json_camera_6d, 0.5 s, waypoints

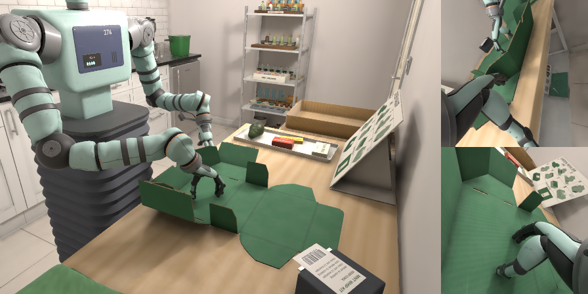R -44 142 927, -6 92 39, 93 -8 35, 61, tips 13 3 104, 18 76 105, 3 76 105. L -59 27 1172, -3 91 41, -38 -39 84, 81, tips 13 31 89, 18 -110 90, 4 -110 91. Base. Camera 528, 2 -91 -41
{"right": {"position": [-0.044, 0.142, 0.927], "rotation": [-0.354, -0.382, 0.854, 0.933, -0.084, 0.349], "gripper": 0.061, "thumb": [0.013, 0.003, 0.104], "index": [0.018, 0.076, 0.105], "middle": [0.003, 0.076, 0.105]}, "left": {"position": [-0.059, 0.027, 1.172], "rotation": [-0.925, 0.131, -0.357, -0.379, -0.389, 0.840], "gripper": 0.081, "thumb": [0.013, 0.031, 0.089], "index": [0.018, -0.110, 0.090], "middle": [0.004, -0.110, 0.091]}, "base": [0.000, 0.000, 0.000]}

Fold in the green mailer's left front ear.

{"right": {"position": [-0.045, 0.149, 0.931], "rotation": [-0.353, -0.388, 0.851, 0.931, -0.061, 0.359], "gripper": 0.062, "thumb": [0.013, 0.003, 0.104], "index": [0.018, 0.076, 0.105], "middle": [0.005, 0.079, 0.106]}, "left": {"position": [-0.047, 0.039, 1.109], "rotation": [-0.995, -0.046, -0.092, -0.063, -0.438, 0.897], "gripper": 0.081, "thumb": [0.013, 0.031, 0.089], "index": [0.018, -0.110, 0.089], "middle": [0.003, -0.111, 0.091]}, "base": [0.000, 0.000, 0.000]}
